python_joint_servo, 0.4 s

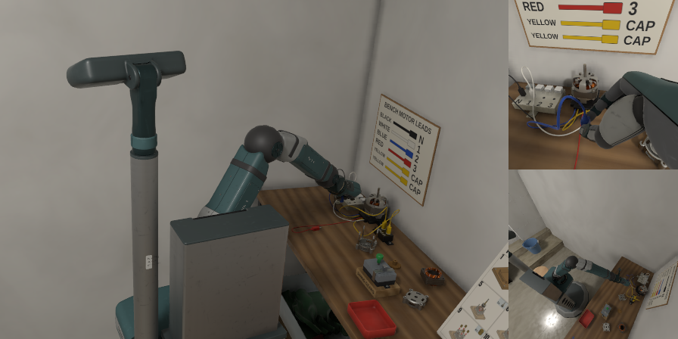R joints 69 30 95 2 54, 343 -634 121, 61 -21 -77, -33 -94 0, 0, tips 14 36 123, 16 57 124, 7 45 63. Torso joints 510. Base. Camera -994 433 943, 81 -43 -40, -44 -89 7
arm.servo_j([1.203, 0.528, 1.664, 0.039, 0.949])
arm.gripper.move(0.000)
arm.move_thumb(0.014, 0.036, 0.123)
arm.move_index(0.016, 0.057, 0.124)
arm.move_middle(0.007, 0.045, 0.063)
torso.move(0.510)
base.move(0.000, 0.000, 0.000)

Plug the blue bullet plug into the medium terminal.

arm.servo_j([1.201, 0.528, 1.663, 0.039, 0.948])
arm.move_thumb(0.017, 0.052, 0.117)
arm.move_index(0.019, 0.040, 0.117)
base.move(0.028, 0.000, -0.023)
